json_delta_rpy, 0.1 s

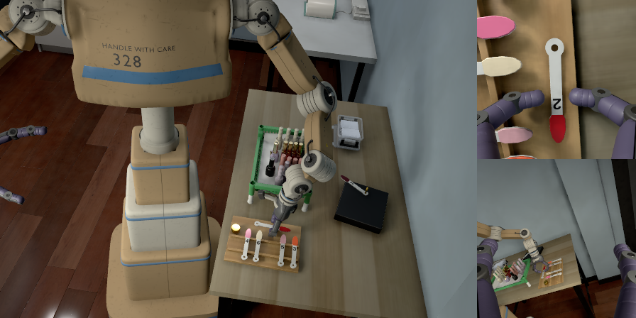R 427 -247 478, 23 97 -7, 87 -24 -43, 126, tips 0 -74 146, 0 74 147. L 270 336 7, -7 -19 -98, -94 35 0, 24, tips 0 21 130, 0 -20 130. Base. Camera 1113 33 1123, -71 15 -69, 14 99 7

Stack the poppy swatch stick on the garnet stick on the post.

{"left": {"grip": 0.13, "thumb": {"thumb_x": 0.0, "thumb_y": -6.1, "thumb_z": -0.3}, "index": {"index_x": 0.0, "index_y": 5.3, "index_z": -0.1}}}
